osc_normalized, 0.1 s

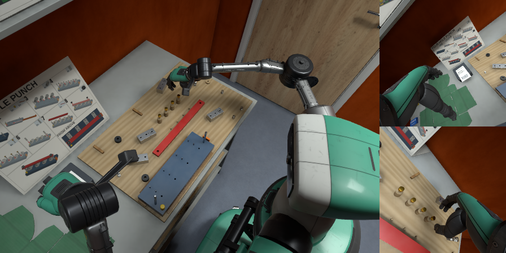R 630 -257 951, 1 -19 -98, 100 9 0, 41, tips 15 19 125, 24 75 125, 6 75 126, -10 40 66, -22 39 60. L 491 338 1221, 0 0 -100, -100 0 0, 96, tips 15 12 123, 21 -106 124, 4 -106 125, -13 -107 122, -28 -104 102. Base. Camera 228 393 1813, 25 -50 -83, -83 -55 8

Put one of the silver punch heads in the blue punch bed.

[0.156, -0.043, -0.033, -0.060, -0.008, 0.060, 0.15, 0.000, 0.000, 0.000, 0.000, 0.000, 0.000, 0.000, 0.000, 0.000, 0.000, 0.000, 0.000, 0.000, 0.000, 0.000, 0.000, 0.000, 0.000, 0.000, 0.000, 0.000, -1.00, 0.000, 0.000, 0.000, 0.000, 0.000, 0.000, 0.000, 0.000, 0.000, 0.000, 0.000, 0.000, 0.000, 0.000, 0.000, 0.000, 0.000, 0.000]
